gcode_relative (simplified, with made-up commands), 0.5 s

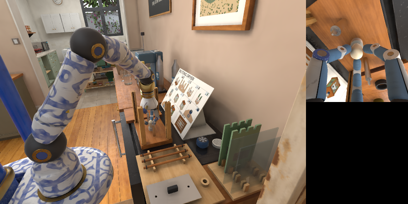R 452 224 79, 1 1 -100, -54 84 0, 28, tips 0 -22 147, 19 11 147, -19 12 146. Base. Camera 302 -471 539, 21 87 -44, 96 -27 -6

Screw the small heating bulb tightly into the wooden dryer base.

G91 G1 X-0.1 Y-0.3 Z-1.7 A-0.2 B0.1 C-10.8 S7.1
M100 (thumb) 0.0 5.2 -1.5
M100 (index) -5.8 -3.6 -2.5
M100 (middle) 4.2 -3.0 -1.5
